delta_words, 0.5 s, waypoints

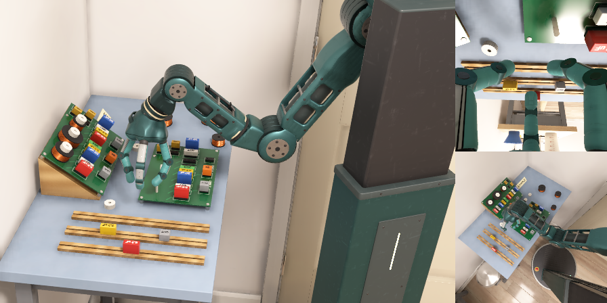R -132 872 1288, -5 93 -37, 84 -16 -52, 47, tips 0 -32 152, 27 16 152, -28 16 152. Base. Camera 949, 4 52 85, 100 -7 0

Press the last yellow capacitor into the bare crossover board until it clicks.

R left 63 down 12 near 123 tipnear 1 tipright 2 close 1t500500500i500500500m500500500
